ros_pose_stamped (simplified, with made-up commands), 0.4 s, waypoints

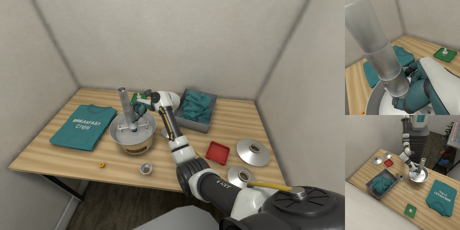R 611 -45 218, -7 76 -64, 100 9 0, 29, tips 14 16 124, 15 77 125, 7 43 66, -10 40 58, -21 40 53. Base. Head -23 46. Camera 67 -34 750, 64 -27 -72, -39 -92 0
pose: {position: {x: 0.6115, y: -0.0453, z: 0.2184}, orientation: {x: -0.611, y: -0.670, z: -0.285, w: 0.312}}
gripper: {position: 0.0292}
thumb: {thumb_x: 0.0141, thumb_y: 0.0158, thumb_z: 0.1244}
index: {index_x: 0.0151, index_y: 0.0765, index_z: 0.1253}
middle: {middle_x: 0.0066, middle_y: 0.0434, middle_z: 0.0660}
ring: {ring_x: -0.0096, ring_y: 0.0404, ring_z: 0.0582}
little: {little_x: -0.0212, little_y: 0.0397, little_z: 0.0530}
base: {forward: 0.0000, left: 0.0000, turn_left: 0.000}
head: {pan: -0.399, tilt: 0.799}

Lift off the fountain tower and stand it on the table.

pose: {position: {x: 0.6123, y: -0.0453, z: 0.2272}, orientation: {x: -0.610, y: -0.670, z: -0.286, w: 0.313}}
gripper: {position: 0.0148}
thumb: {thumb_x: 0.0169, thumb_y: 0.0412, thumb_z: 0.1185}
index: {index_x: 0.0180, index_y: 0.0511, index_z: 0.1191}
middle: {middle_x: 0.0066, middle_y: 0.0444, middle_z: 0.0628}
ring: {ring_x: -0.0097, ring_y: 0.0413, ring_z: 0.0569}
little: {little_x: -0.0213, little_y: 0.0411, little_z: 0.0515}
base: {forward: -0.0001, left: 0.0002, turn_left: 0.000}
head: {pan: -0.397, tilt: 0.799}
